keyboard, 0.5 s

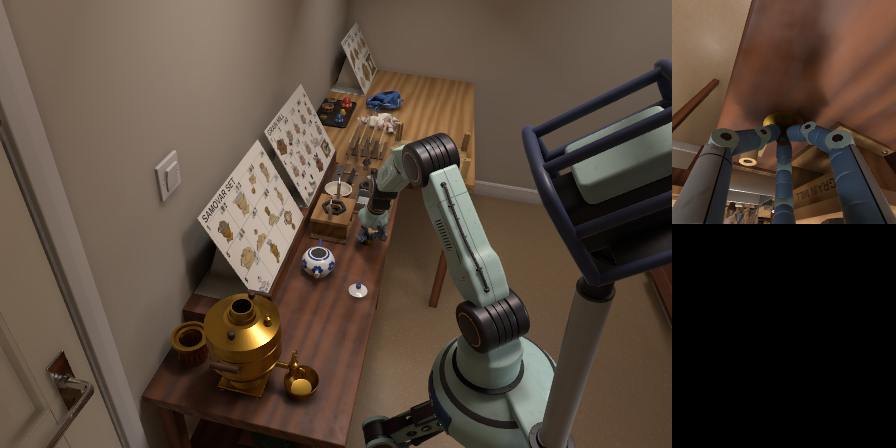R 164 1009 1267, -9 96 28, -97 -15 20, 9, tips 0 -13 143, 10 6 142, -10 6 142. Base. Camera 1039, 4 61 79, 100 -6 0

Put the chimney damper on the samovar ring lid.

> a24 r49 s45 q4
